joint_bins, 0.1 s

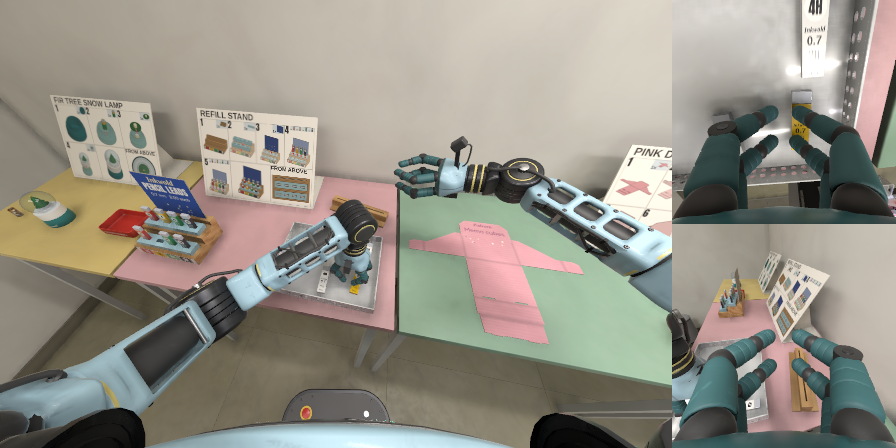R joints 59 64 -63 97 -39 37 -162, 575 -158 249, 43 86 -26, 90 -43 5, 16, tips 19 -16 131, 19 16 131, -19 16 132, -19 -16 131. L joints 43 2 -59 86 38 -106 133, 425 -38 28, 1 0 -100, -33 -94 0, 13, tips 18 16 131, 19 -14 131, -19 -14 131, -19 14 131. Torso joints 736. Base. Head 1 49. Camera 131 -1 583, 65 1 -76, 1 -100 0

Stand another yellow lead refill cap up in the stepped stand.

128 128 128 128 128 128 128 37 128 128 128 128 128 128 128 128 128 128 128 128 130 126 129 126 128 126 128 71 128 130 127 128 127 127 128 127 127 128 129 127 128 128 128 128 128 128
